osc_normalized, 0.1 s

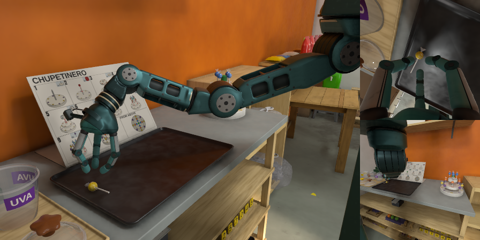R 320 629 889, -7 23 -97, 22 -95 -24, 28, tips 0 -23 153, 19 11 152, -19 11 153. Base. Camera -341 796 1237, 79 -51 -33, -55 -84 -1

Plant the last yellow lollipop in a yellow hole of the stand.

[-0.006, 0.008, -0.035, 0.000, 0.000, 0.000, 0.62, 0.000, 0.000, 0.000, 0.000, 0.000, 0.000, 0.000, 0.000, 0.000, 0.000, 0.000, 0.000]
